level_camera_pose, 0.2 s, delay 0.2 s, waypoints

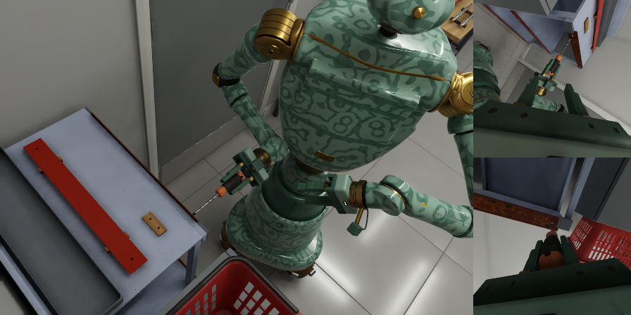R 112 929 552, -69 0 -72, 63 49 -60, 33. L 296 802 467, -75 60 29, -59 -80 13, 50. Base. Camera 1838, 12 81 57, 99 -14 0
R528732388431500428563549440033 L574700367425560529441420513050 B500500500

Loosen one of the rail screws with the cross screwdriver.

R527732387432501427513599489000 L574701367425560529441420512050
